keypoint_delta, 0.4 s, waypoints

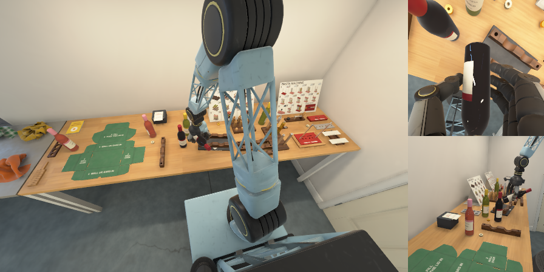R -35 744 572, 2 99 12, 88 -8 47, 50, tips 0 -36 175, 30 37 178, 0 37 178, -30 31 177. Base. Camera 922, 0 78 62, 100 0 0

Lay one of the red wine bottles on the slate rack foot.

R556507497492480584478490532t500528490i500482496m500481496r500489497
